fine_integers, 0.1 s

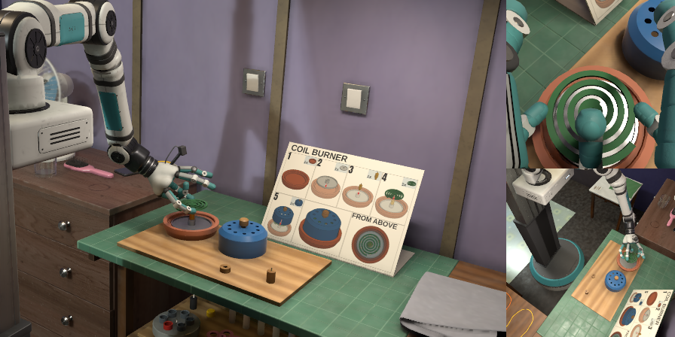R 707 -3 109, 46 -67 -58, -75 6 -66, 95, tips 0 -90 147, 86 -28 147, 32 44 147, 13 -17 93, -51 -17 147. Camera -657 -825 693, 87 41 -29, 44 -89 7
70750,-284,10896,15968,-22746,14286,9451,0,-9016,14653,8552,-2784,14665,3213,4352,14661,1269,-1737,9314,-5095,-1698,14684

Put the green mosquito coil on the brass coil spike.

70747,-383,10762,16070,-22959,13939,9207,0,-8980,14669,8546,-2789,14668,2930,4066,14637,1275,-1740,9287,-4693,-1486,14652
